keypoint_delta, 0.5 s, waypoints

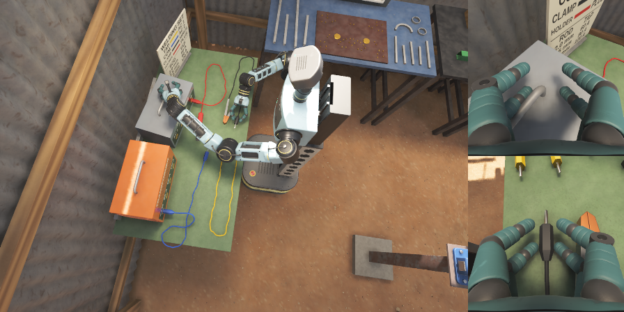R 87 1375 670, -21 63 -75, -96 0 27, 26, tips 19 -21 131, 19 21 131, -19 19 131, -19 -19 131. L -274 1198 748, -29 53 80, 94 -1 35, 40, tips 19 28 131, 19 -28 131, -19 -27 131, -19 28 131. Base. Camera 2204, 5 95 31, 100 -5 0

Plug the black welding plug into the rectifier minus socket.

R499490490503500500503500499t500500500i500500500m500474489r500526489 L504501497500500500493501494t500500500i500500500m500510498r500500500 B500500500
